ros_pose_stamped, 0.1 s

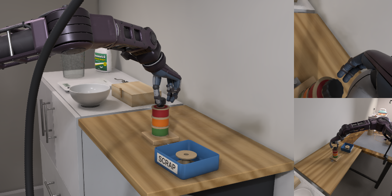R 612 -104 121, 0 0 -100, 91 41 0, 36, tips 8 13 105, 20 62 106, 5 62 105, -9 34 55, -18 33 50. Base. Camera 228 -1186 439, 28 92 -26, 96 -29 0
pose: {position: {x: 0.6123, y: -0.1040, z: 0.1208}, orientation: {x: -0.541, y: -0.841, z: 0.002, w: 0.001}}
gripper: {position: 0.0357}
thumb: {thumb_x: 0.0080, thumb_y: 0.0133, thumb_z: 0.1045}
index: {index_x: 0.0196, index_y: 0.0616, index_z: 0.1056}
middle: {middle_x: 0.0051, middle_y: 0.0615, middle_z: 0.1052}
ring: {ring_x: -0.0087, ring_y: 0.0340, ring_z: 0.0551}
little: {little_x: -0.0177, little_y: 0.0332, little_z: 0.0497}
base: {forward: 0.0000, left: 0.0000, turn_left: 0.000}

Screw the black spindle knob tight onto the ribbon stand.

pose: {position: {x: 0.6092, y: -0.0992, z: 0.1214}, orientation: {x: -0.541, y: -0.841, z: 0.000, w: 0.001}}
gripper: {position: 0.0215}
thumb: {thumb_x: 0.0128, thumb_y: 0.0174, thumb_z: 0.1046}
index: {index_x: 0.0192, index_y: 0.0619, index_z: 0.1054}
middle: {middle_x: 0.0055, middle_y: 0.0618, middle_z: 0.1054}
ring: {ring_x: -0.0088, ring_y: 0.0340, ring_z: 0.0550}
little: {little_x: -0.0182, little_y: 0.0332, little_z: 0.0491}
